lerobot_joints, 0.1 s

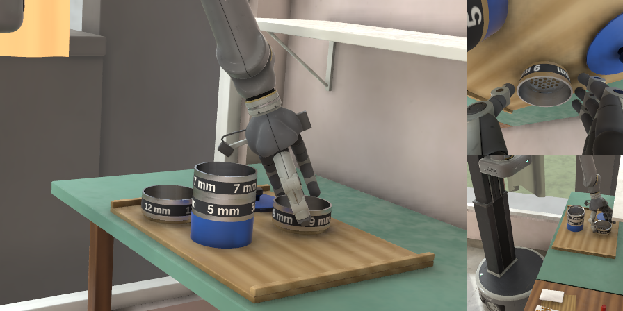R joints -38 67 -22 99 60 2 -99, 658 138 55, 39 -15 -91, 34 94 -1, 119, tips 0 -72 176, 30 70 178, 0 70 178, -30 70 178. Torso joints 946. Camera 96 -1085 427, 32 92 -22, 95 -32 7
{"j1.pos": -38.5, "j2.pos": 66.9, "j3.pos": -22.5, "j4.pos": 98.6, "j5.pos": 60.4, "j6.pos": 1.7, "j7.pos": -99.0, "grip.pos": 78, "thumb_x.pos": 0.0, "thumb_y.pos": -71.7, "thumb_z.pos": 175.6, "index_x.pos": 30.3, "index_y.pos": 70.1, "index_z.pos": 178.3, "middle_x.pos": 0.0, "middle_y.pos": 70.1, "middle_z.pos": 178.1, "ring_x.pos": -30.3, "ring_y.pos": 69.6, "ring_z.pos": 178.3, "t1.pos": 946.3}

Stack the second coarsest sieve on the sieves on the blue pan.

{"j1.pos": -37.4, "j2.pos": 67.3, "j3.pos": -21.3, "j4.pos": 98.2, "j5.pos": 60.2, "j6.pos": 0.7, "j7.pos": -99.0, "grip.pos": 78, "thumb_x.pos": 0.0, "thumb_y.pos": -72.2, "thumb_z.pos": 175.5, "index_x.pos": 30.3, "index_y.pos": 70.5, "index_z.pos": 178.3, "middle_x.pos": 0.0, "middle_y.pos": 70.5, "middle_z.pos": 178.0, "ring_x.pos": -30.3, "ring_y.pos": 70.0, "ring_z.pos": 178.2, "t1.pos": 946.3}
